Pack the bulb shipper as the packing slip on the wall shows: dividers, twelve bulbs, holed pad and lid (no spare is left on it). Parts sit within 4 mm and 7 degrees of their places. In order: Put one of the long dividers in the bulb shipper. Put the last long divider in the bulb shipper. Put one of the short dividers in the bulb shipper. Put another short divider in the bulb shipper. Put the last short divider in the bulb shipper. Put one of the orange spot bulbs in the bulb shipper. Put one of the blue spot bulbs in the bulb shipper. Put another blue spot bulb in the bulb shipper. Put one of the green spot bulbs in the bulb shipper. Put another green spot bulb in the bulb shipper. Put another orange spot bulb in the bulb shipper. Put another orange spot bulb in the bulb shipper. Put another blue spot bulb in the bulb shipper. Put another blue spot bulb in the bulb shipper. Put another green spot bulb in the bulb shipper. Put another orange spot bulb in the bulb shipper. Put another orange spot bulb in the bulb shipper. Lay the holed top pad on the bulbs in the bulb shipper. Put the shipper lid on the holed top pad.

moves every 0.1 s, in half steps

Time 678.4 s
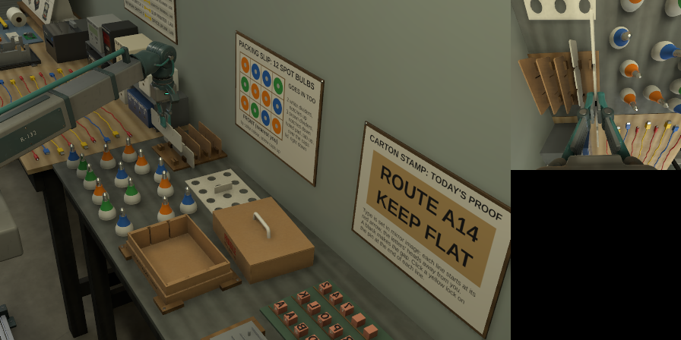C530 R427715691500600501415500448003e411661671

R518486356497498500500
R519496352
R519498352
R521500351
R519500352
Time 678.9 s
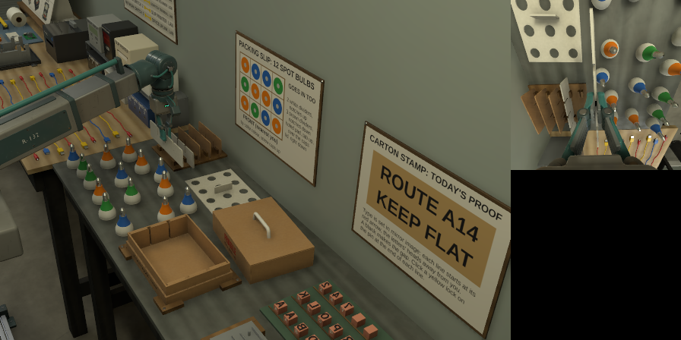C530 R430713663500600500415500447003e412660646

R519500352
R519500352
R519500352
R521500351
R521500351
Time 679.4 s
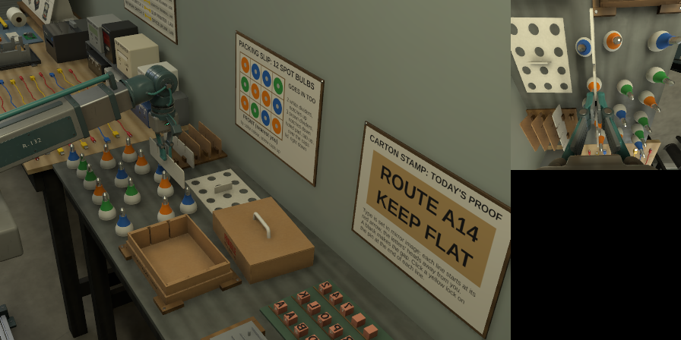C530 R434713634500600500415500447003e414660620

R519500352
R519500352
R519500352
R519500352
R519500352
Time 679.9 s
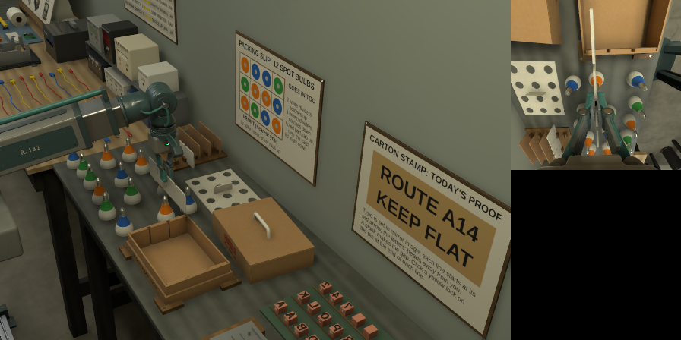C530 R438713605500600500415500447003e415661596

R519500352
R521500351
R521500351
R521500353
R518504362
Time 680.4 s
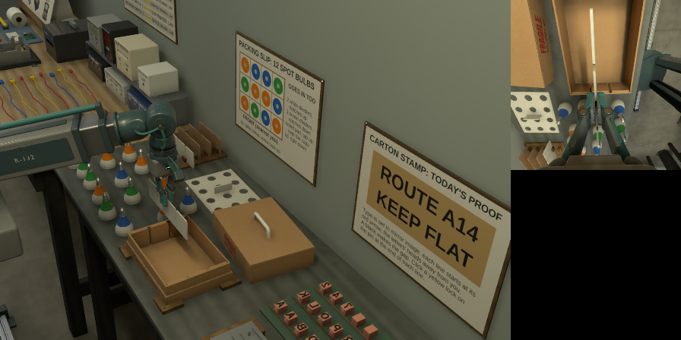C530 R442713576500600500415500447003e418661572

R518512378
R513520409
R507524442
R504520472
hold
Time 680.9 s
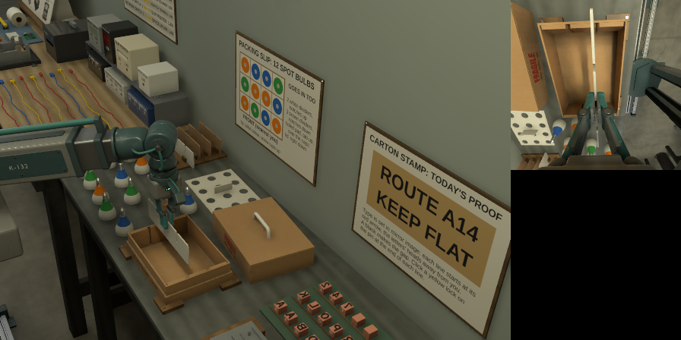C530 R444716558500600500415500447003e420663559

R501506496500500500500
hold
R500500500
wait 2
R499508499
R497518497
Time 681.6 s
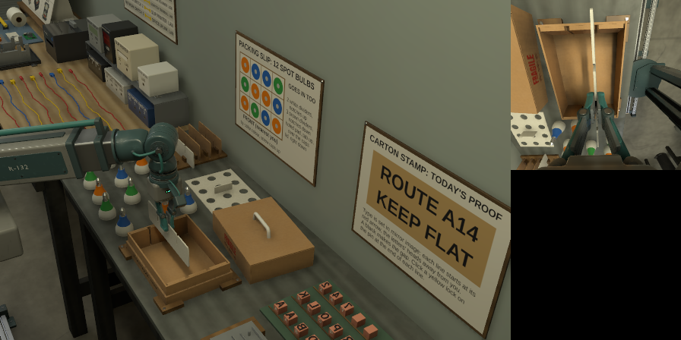C530 R444717558500600500415500447003e420664558

R496528496
R494534497
R494538497
R497540497
R499546499
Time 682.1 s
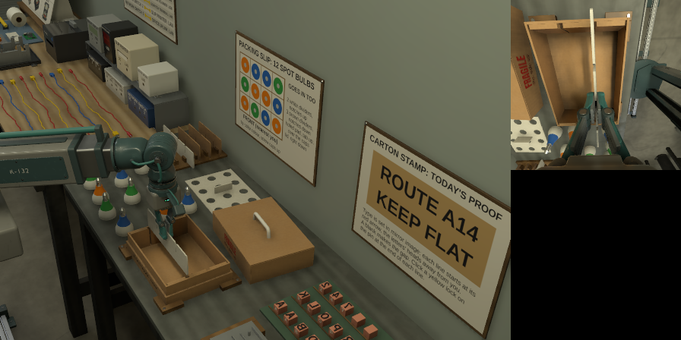C530 R443723557500600500415500447003e419669558

R500554500
R500562500
R500566500
R500558500
R500544500
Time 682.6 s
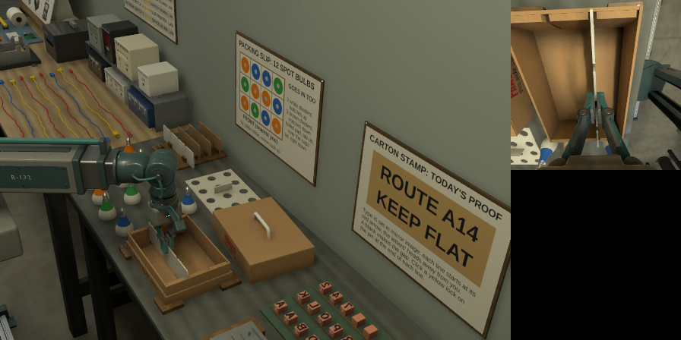C530 R443735557500600500415500447003e419678558

R500526500
hold
hold
hold
R500500500500500500516
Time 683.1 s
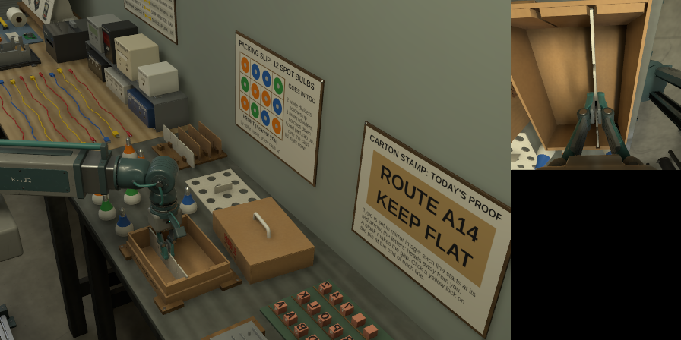C530 R443738557500600500415500447003e419681558

hold
hold
hold
R500498500
R500488500
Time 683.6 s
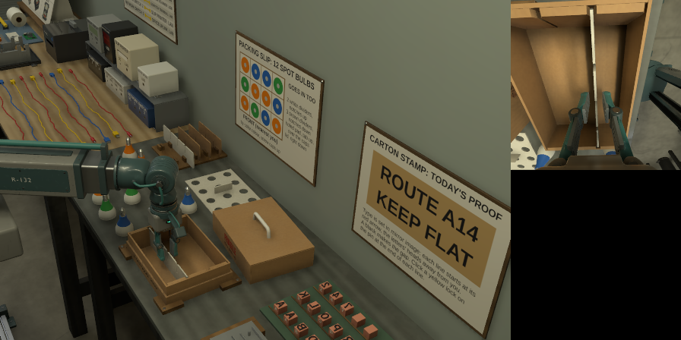C530 R443738557500600500415500447022e419681558

R500472500
R500444500
R499418504
R497404530
R496406564
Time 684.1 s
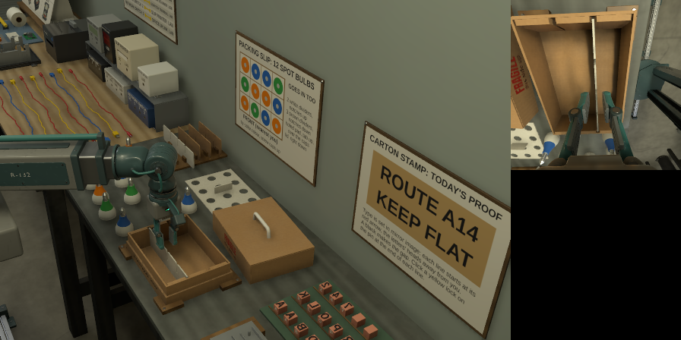C530 R443727558500600500415500447022e418672558

R494432601
R493460626500500500506
R490484641
R489496648
R489500650
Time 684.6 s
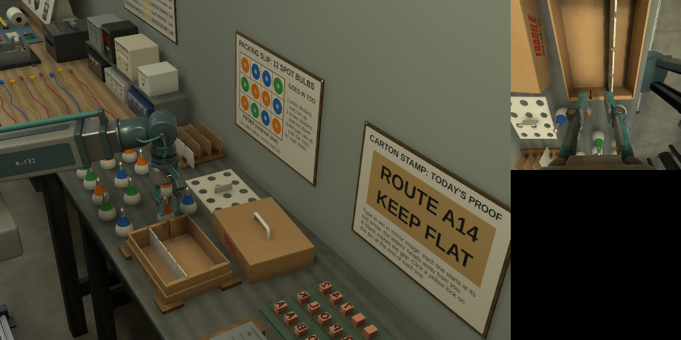C530 R442719581500600499415500447028e418665577

R489502650
R489502650
R489502650
R489502650
R489502650
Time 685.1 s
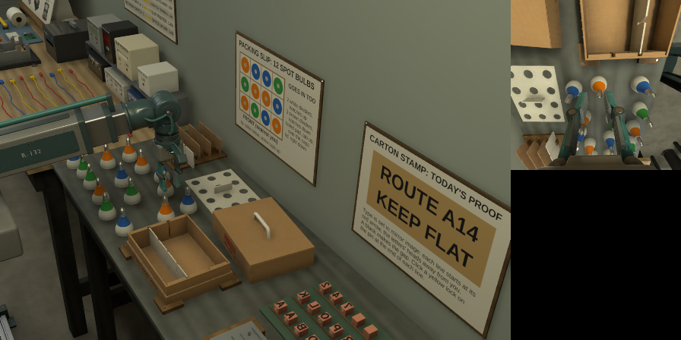C530 R440719610500600499415500447028e417665601

R489502650
R489502650
R491502649
R491502649
R491502649
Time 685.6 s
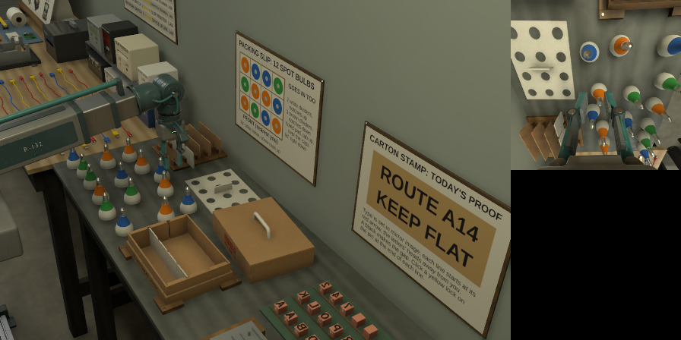C530 R438719639500600499415500447028e417665626

R489502650
R489502650
R489502650
R489502650
R489502650
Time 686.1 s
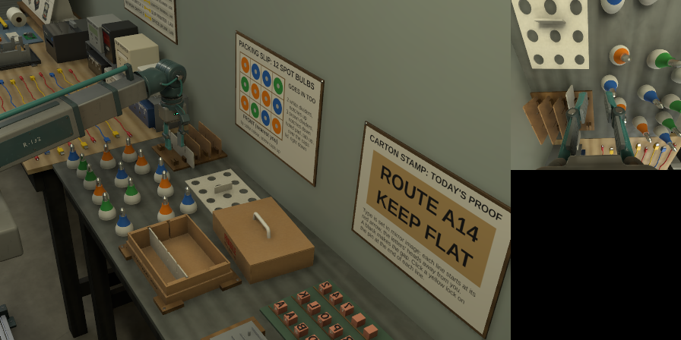C530 R436720668500600499415500447028e418665652

R489504650
R489506648
R490512638
R491518622
R493522594
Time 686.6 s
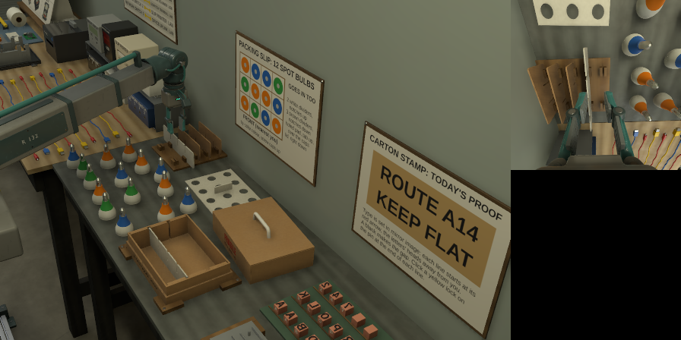C530 R434721696500600499415500447028e418666677

R494520565
R497514536
R498508517
hold
hold
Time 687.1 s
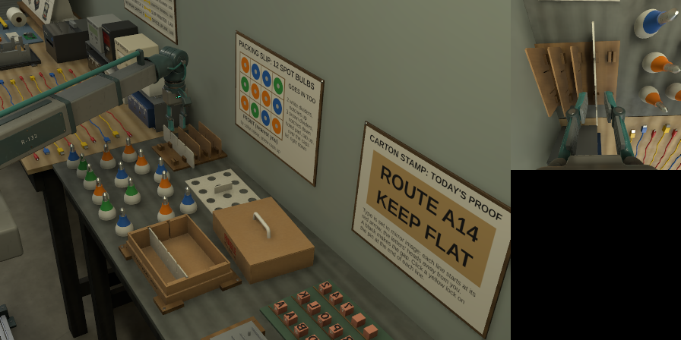C530 R434724704500600500415500447028e418669685

hold
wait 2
R501512501
R501526501
R501550501
R501566499
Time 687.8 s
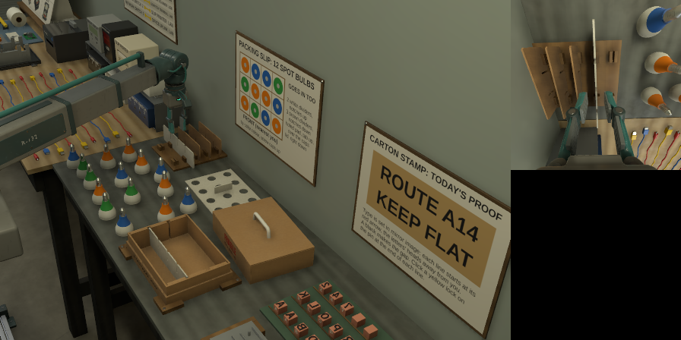C530 R434727705500600500415500447028e418671685

R501566499
R501554499500500500472
R500534500
R500520500
hold
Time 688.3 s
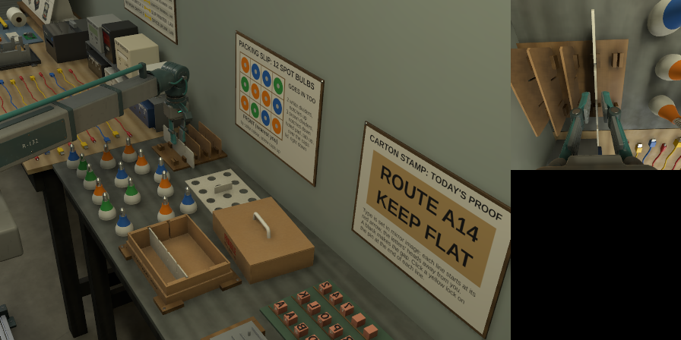C530 R434737704500600500415500447013e419680685

hold
hold
R500490500
R500474500
R500442500
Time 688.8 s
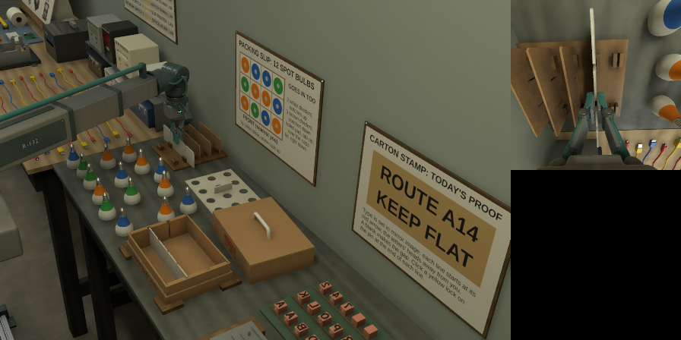C530 R434736704500600500415500447003e419679685

R500414497
R502390486
R504384466
R511406429
R515436395
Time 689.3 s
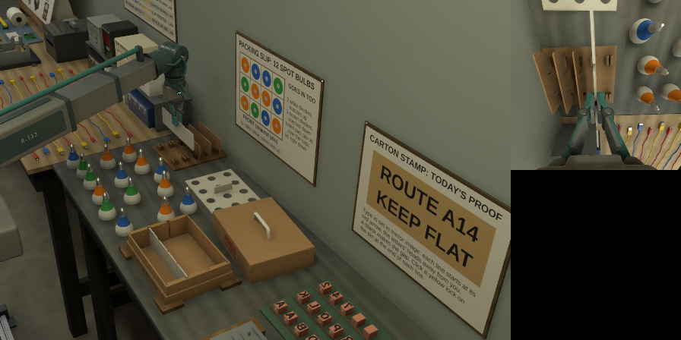C530 R435717700500600500415500447003e419663681

R520468369
R522486355
R522496352
R522500352
R522500352
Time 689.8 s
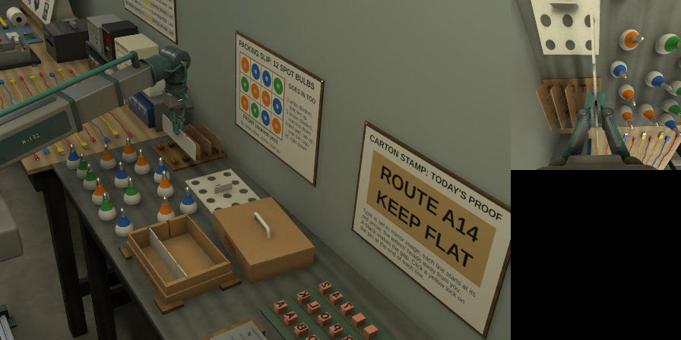C530 R439713673500600500415500447003e421660656

R523500350
R523500350
R523500350
R521500351
R521500351
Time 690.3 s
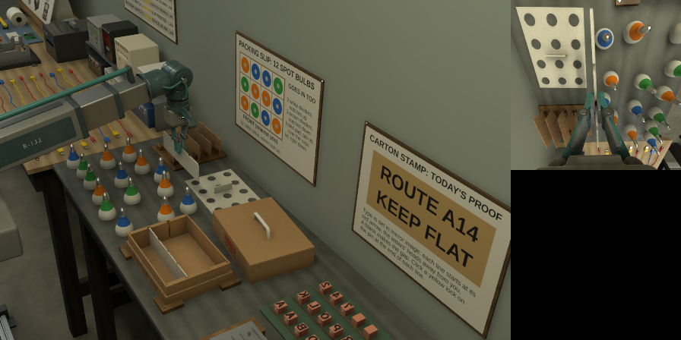C530 R443713644500600500415500447003e423660630

R522500352
R522500352
R522500352
R522500352
R523500350
